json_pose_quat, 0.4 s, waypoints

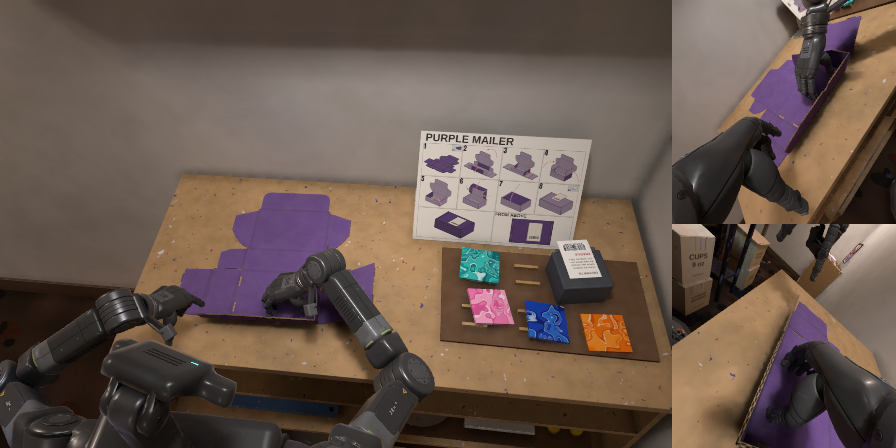R 494 -35 17, 1 0 -100, 2 100 0, 63, tips 15 8 124, 22 88 126, 4 85 125, -13 86 122, -28 88 109. L 387 175 118, 0 0 -100, -92 40 0, 71, tips 15 11 123, 16 -105 124, 6 -44 74, -10 -40 68, -21 -38 61. Base. Camera -199 -300 1241, 62 11 -77, 12 -99 -5
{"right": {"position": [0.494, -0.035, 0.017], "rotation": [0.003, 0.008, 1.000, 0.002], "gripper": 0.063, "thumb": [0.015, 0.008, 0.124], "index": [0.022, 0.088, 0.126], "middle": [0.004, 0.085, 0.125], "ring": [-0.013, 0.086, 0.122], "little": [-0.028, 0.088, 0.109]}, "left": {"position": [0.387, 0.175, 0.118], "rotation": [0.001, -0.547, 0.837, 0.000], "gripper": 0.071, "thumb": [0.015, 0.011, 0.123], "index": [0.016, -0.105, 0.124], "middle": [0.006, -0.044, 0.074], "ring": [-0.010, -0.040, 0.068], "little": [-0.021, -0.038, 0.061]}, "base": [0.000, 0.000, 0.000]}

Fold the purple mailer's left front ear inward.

{"right": {"position": [0.492, -0.039, 0.001], "rotation": [-0.003, 0.004, 1.000, -0.010], "gripper": 0.048, "thumb": [0.015, 0.015, 0.124], "index": [0.021, 0.083, 0.125], "middle": [0.004, 0.084, 0.125]}, "left": {"position": [0.384, 0.175, 0.073], "rotation": [0.001, -0.541, 0.841, 0.001], "gripper": 0.057, "thumb": [0.015, 0.001, 0.125], "index": [0.015, -0.094, 0.126], "ring": [-0.010, -0.041, 0.066], "little": [-0.021, -0.039, 0.060]}}
